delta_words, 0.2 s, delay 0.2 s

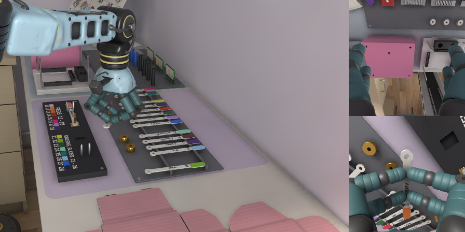R -103 394 772, 1 100 -1, -95 2 31, 0, tips 19 -8 109, 19 8 109, -19 8 109, -19 -8 108. L -259 192 1292, 0 100 0, 38 0 -92, 112, tips 19 66 131, 19 -66 131, -19 -66 131, -19 66 131. Base. Camera 1216, 3 43 90, 100 -8 0

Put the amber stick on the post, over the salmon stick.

R left 99 down 2 away 63 ccw 36 tipleft 1t500503498i500496497m500496497r500504497 L right 0 tipaway 0 B500500500
